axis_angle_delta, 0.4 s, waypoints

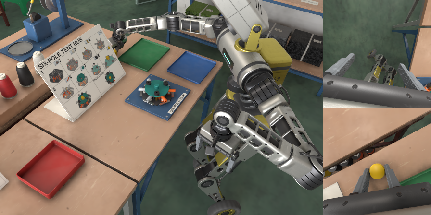R 552 -578 25, 23 -33 -91, -82 -57 0, 37. L 271 377 240, 0 0 -100, 60 -80 0, 110. Base. Camera 558 859 997, -15 -68 -71, -98 18 4

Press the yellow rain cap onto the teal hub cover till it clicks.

right position: 0.0 0.1 6.0; rotation: 0.73 0.36 -0.58 0.1; gripper: 2.7
left position: 0.0 0.0 0.0
base: 0.0 0.0 0.0
